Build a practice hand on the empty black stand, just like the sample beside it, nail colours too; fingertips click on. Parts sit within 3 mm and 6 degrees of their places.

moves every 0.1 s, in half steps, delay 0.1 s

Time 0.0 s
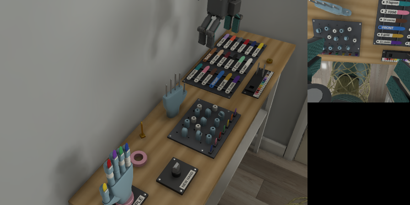C542 R548628467501600501572499570112e656523482

hold
R499500497
R490500492e490502499
R476498479503502499500e473506497
R460498464505504498500e457512495
R446500449505504498500e441518492
R434502434505504498500e427524489
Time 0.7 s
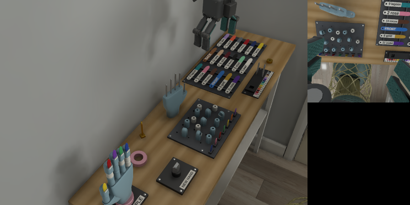C542 R543628462501600502573497569112e651524481

R425502418504506499500e417530487
R420502403506506502500e409536487
R418502390504508501500e404544483
R422502381501510503500e401550480
R426502374499510504500e404554476
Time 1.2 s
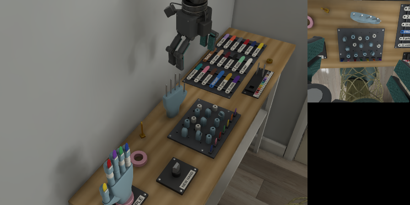C542 R523628439503600507577493564112e628533477

R431500371499512504500e405558475
R441498373497514503500e412562473
R449496380494514504500e420560474
R458494392492512504500e430558475
R467492403492512504500e441552475
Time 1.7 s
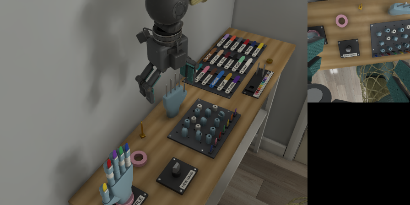C542 R506628405501600506584496554112e603549469

R476494419493510502500e452544479
R484494439493508502500e465534485
R489494460495506502500e476524489
R495498479497504501500e487514493
R498498493e494504498
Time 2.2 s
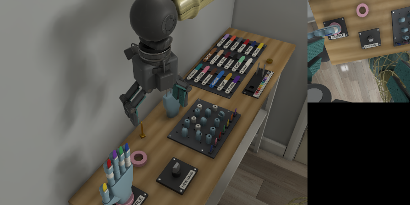C542 R500626385500600501588500547112e591559463

R501500498e499502502
hold
hold
R494512511500486500460
R486526522500470500500
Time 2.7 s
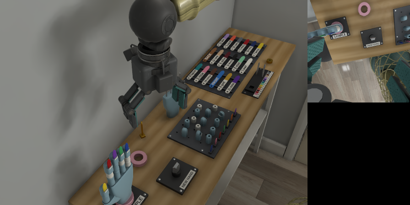C542 R500626384500600500589500546112e591560463

R476540536500456500500e481542529
R471548545500446500500e478554537
R471554547500442500500e479558535
R471556547501440503500e482558534
R471560545501442503500e482558532
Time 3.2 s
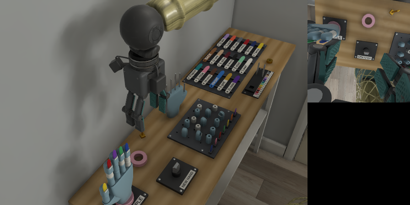C542 R493637393501600500562500579072e586572470

R472570543502444501500e482560527
R476584536500454500500e483560524
R482594527500464500500e484560522
R486598521501472503500e485556518
R490598516501478503500e486554514
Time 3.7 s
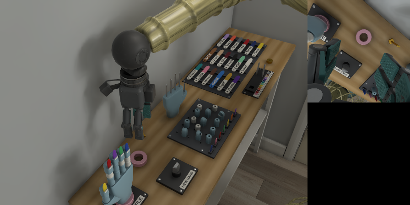C542 R486658404501600500520500598072e581588478

R493596513500482500500e488552510
R494588511500486500500e487546506
R496570505e490538505
R500550500e491528501
R500526500
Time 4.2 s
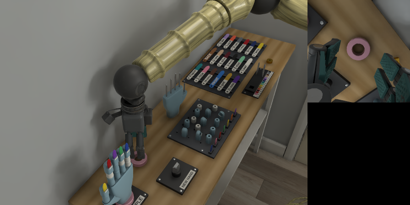C542 R484682407500600500504500600072e577602480

hold
hold
R500498500500498500500
hold
hold
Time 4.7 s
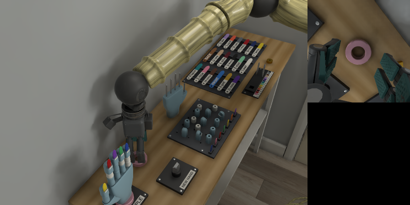C542 R484685407500600500504500600072e577603480

R503522499
R503542499
R501548498e494526500
R500540500e494524500
R500522500e497514501
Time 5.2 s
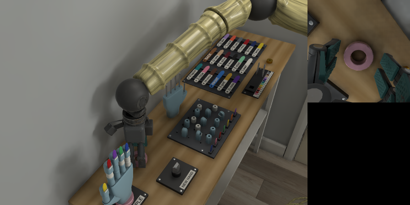C542 R484692407500600500504500600072e576607480

hold
hold
R500500500500500500460
R500500500500500500460
R501500498500500500460
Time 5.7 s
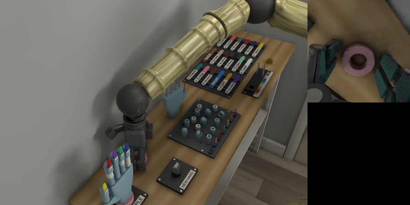C542 R484695407500600500504500600068e575609480

R503500499500500500460
R502500501500500500490
R500500500500500500490
R500500500500500500490
hold
hold
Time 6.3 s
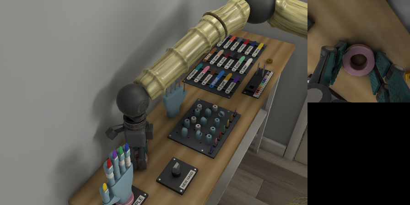C542 R484695407500600500504500600052e576608480

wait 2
R500488500
R503474497500504500500
R524458487500520500500e513466507
R550450473500540500500e519450511
R568450465500554500500e524438511
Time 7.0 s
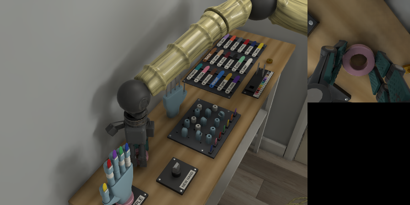C542 R486690406500600500510500599052e577604480

R578456460501562498500e526434505
R581468457499564497500e523438500
R576478459499560497500e522444497
R563488467499550497500e517456495
R547496476499536497500e510470495
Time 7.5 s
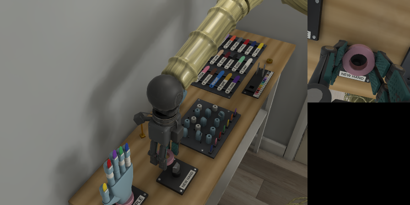C542 R506680396499600500561500579052e583587481

R526500488499520497500e505486498
hold
hold
hold
R501502498
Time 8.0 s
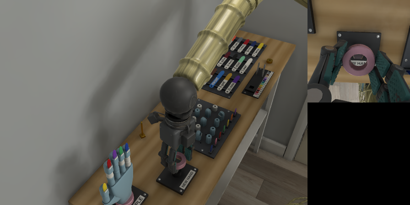C542 R513680393500600500574500568052e585583481

R501506498
R501510498
R501510498
R501510498
R500510500
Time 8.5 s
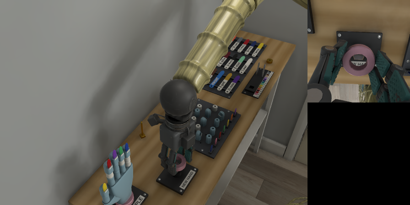C542 R513682392500600500573500568052e584584480

R500512500
R500510500
R501510498
R501510498
R500512500e497510503
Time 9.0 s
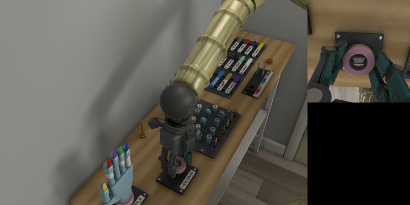C542 R513685392500600500573500568052e584585480

R500512500e497510503
R500512500e497508501
R500510500
R500510500
R500512500
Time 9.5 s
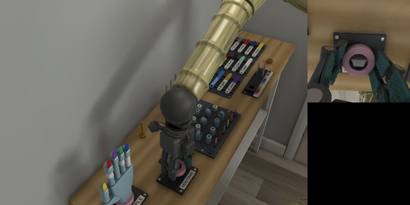C542 R513688392500600500573500568052e583587480

R500512500
R500510500
R502510501
R502510501
R500510500
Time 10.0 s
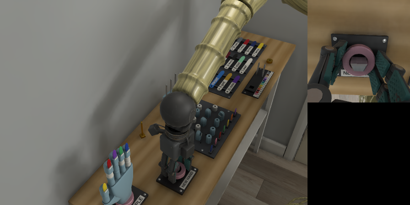C542 R513691392500600500573500568052e582588480

R498510499
R500508500e497508501
Re499506504
hold
hold
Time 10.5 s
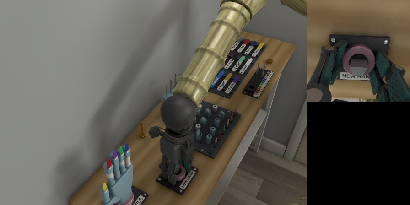C542 R513693392500600500573500568052e582589480

R500502500500500500510
hold
hold
hold
R501498498
R500486500
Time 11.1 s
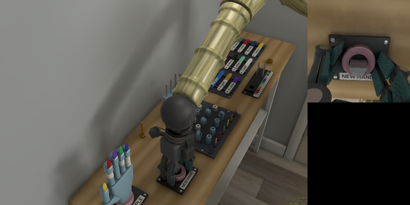C542 R513693392500600500573500568062e581589480

R500466500
R501444509500506500500e518472509
R501428522500514500500e527464518
R500428547500530500500e537458528
R500438572500546500500e546454538
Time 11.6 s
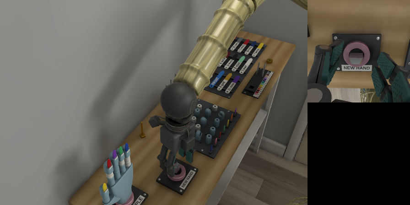C542 R513683394500600500577500564062e585583482

R501446585501556498500e551456542
R502448590501558498500e552458538
R503450588500558500500e553458536
R503450588500558500500e554458532
R500448589501556498500e552460527
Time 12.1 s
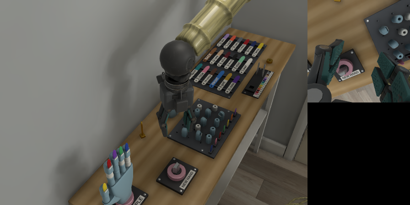C542 R513667416500600500598500519062e599571492

R500450589501556498500e551464525
R500450589500558500500e550462520
R502452590500558500500e549464518
R502460590501558498500e545470516
R503472588501558498500e538476513
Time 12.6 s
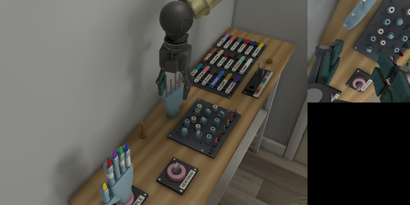C542 R513653441500600500594500466062e613561499

R501482575500548500500e530482511
R502488554500536500500e521488507
R500494530503520499500e509494503
Re503498499
hold
